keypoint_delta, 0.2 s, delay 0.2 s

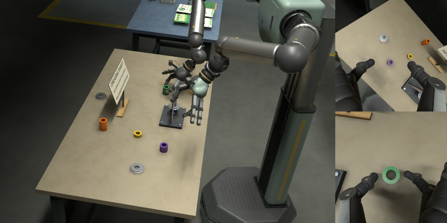R 82 1174 1845, -62 79 -5, -10 -2 99, 54, tips 0 -37 145, 23 102 130, 0 35 147, -23 102 130. L 116 952 1359, -58 80 -17, -52 -20 83, 70, tips 0 45 145, 23 -102 129, 0 -43 146, -23 -102 129. Base. Camera 2065, 4 58 81, 100 -7 0

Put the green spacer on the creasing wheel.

R499502501498500513501501484t500508500i500500500m500492500r500500500 L500500500498498504503500497t500500500i500501500m500500500r500501500 B500500500
